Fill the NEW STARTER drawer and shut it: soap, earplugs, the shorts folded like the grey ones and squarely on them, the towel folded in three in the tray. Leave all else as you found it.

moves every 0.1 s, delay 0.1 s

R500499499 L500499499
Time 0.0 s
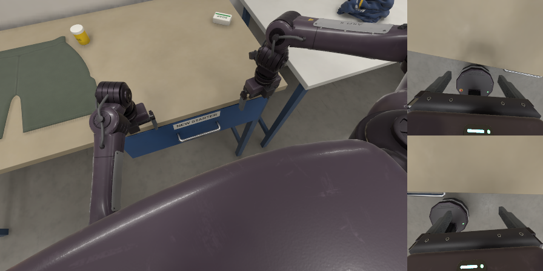C564 R550653360500600500590500544110e602556316 L445654326500600500590500544110e449618238 E474564

E509497
E533490
R499499498 E566481
E598472
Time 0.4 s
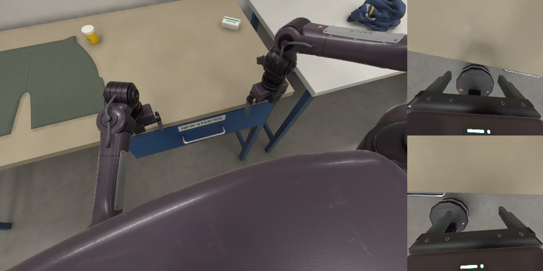C563 R560654355500600500593500537110e608556307 L453654330500600500593500537110e450618241 E479562

E621465
E630462
E624464
E602470
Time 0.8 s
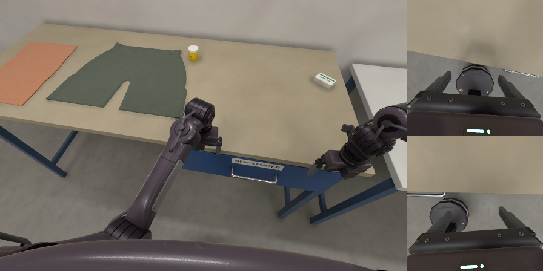C554 R612656309500600500599500486110e630559243 L507657339500600500599500486110e460621264 E508554

E568480
hold
hold
hold
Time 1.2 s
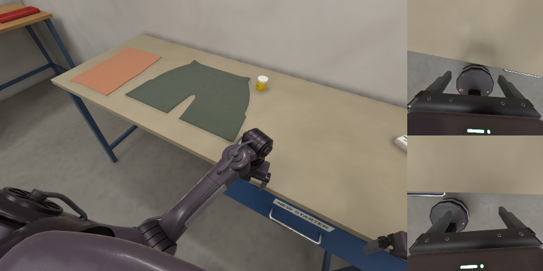C549 R629658272500600500591500458110e628560204 L538658332500600500591500458110e471623273 E525549

hold
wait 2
L498499500
R498497504500497500500 L497498500
R496494509500494500500 L495496500
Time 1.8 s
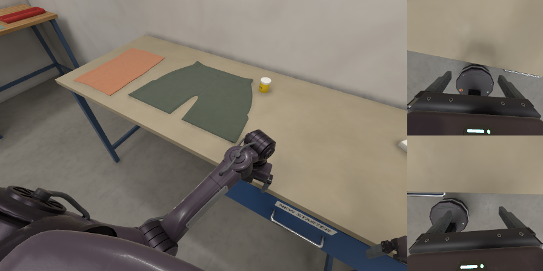C549 R630658271500600500591500457110e628560203 L538658332500600500590500457110e472623273 E526549

R494492514500492500500
R493491517500491500500 L497498500
R495493511500494499500
hold
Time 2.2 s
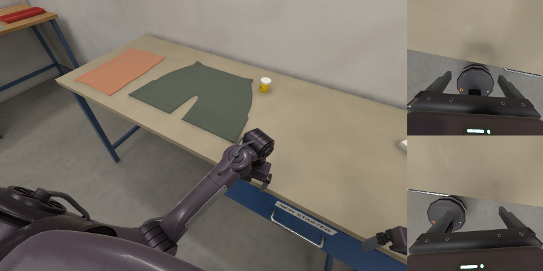C549 R628655277500600500595500469110e628561207 L538657332500600500590500457110e472623273 E526549

R499499499500499500500
hold
hold
R498499500
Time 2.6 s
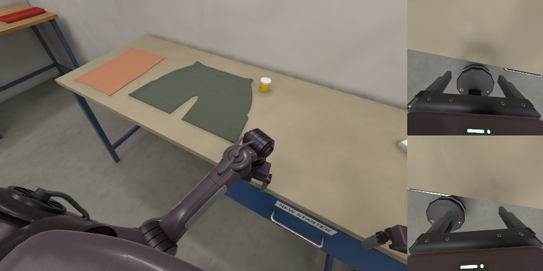C549 R628655277500600500595500470110e628561208 L538657332500600500590500457110e471623273 E526549

hold
R497498500 L498499500
R497498499 L497499499
hold
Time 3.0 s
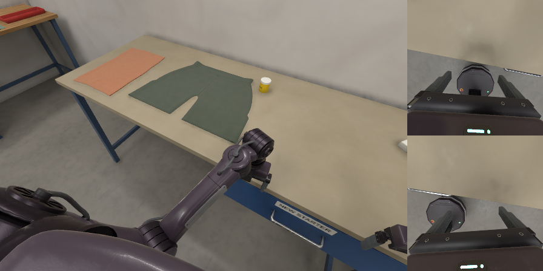C549 R627654277500600500595500470110e628561208 L537657332500600500590500457110e471623273 E526549

hold
L499499500
hold
E494500
E471500
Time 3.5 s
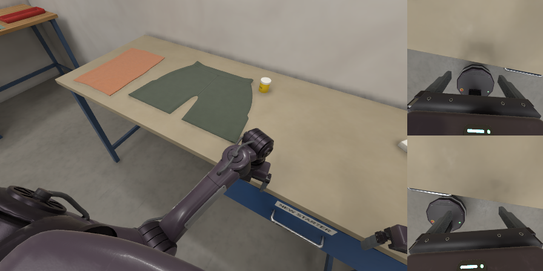C549 R627654277500600500595500470110e628561208 L537657332500600500590500457110e471623273 E526549

E440500
E412500
E400500
E408500
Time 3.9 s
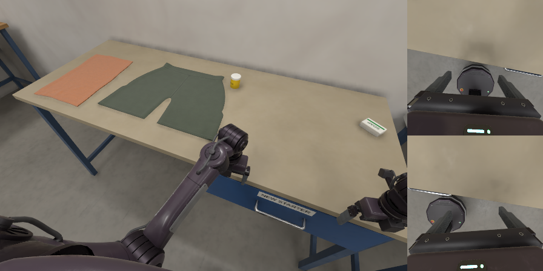C549 R615654302500600500600500490110e630561235 L515657337500600500597500477110e463623266 E514549

E436500
hold
hold
hold
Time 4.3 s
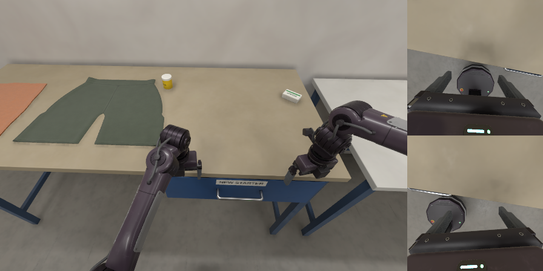C549 R586654335500600500597500523110e622561275 L481657336500600500600500509110e454623251 E495549

hold
hold
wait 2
B502499500
B507496499
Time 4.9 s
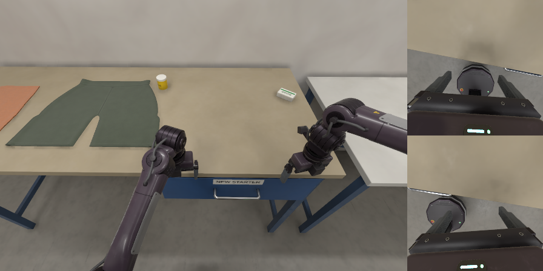C549 R585654336500600500597500524110e621561277 L479657335500600500599500510110e454623251 E494549

B514492497
B520489496
B526486496
R499500500 B532483495
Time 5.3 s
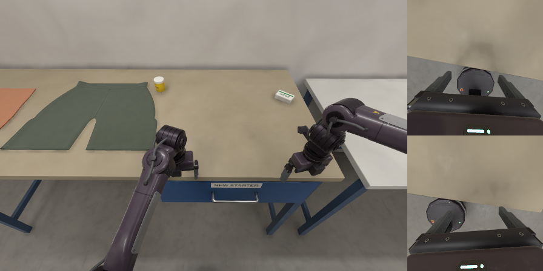C549 R585654337500600500597500524110e622561279 L479657336500600500599500510110e454623252 E494549

B537480494
B541477493
B544475492
B547474491
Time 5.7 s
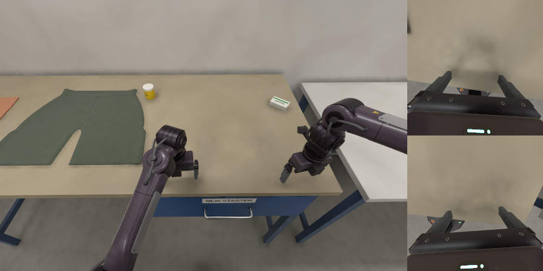C549 R585654336500600500597500524110e622561278 L479657336500600500599500510110e454623252 E494549

B549473491
B550472492
B550472492
B550472491
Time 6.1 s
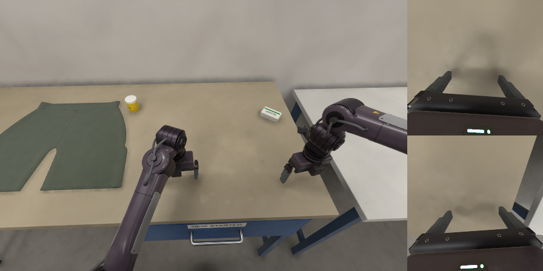C549 R585654336500600500597500524110e621561277 L479657336500600500599500510110e454623251 E494549

B549473491
B547474492
B544476493
B540478493
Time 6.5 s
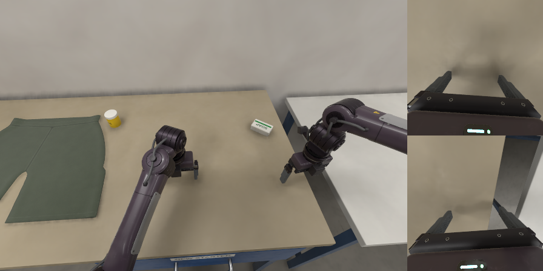C549 R584654336500600500597500524110e621561277 L479657335500600500599500510110e453623250 E494549

B536480493
B531483494
B526486496
B520489497
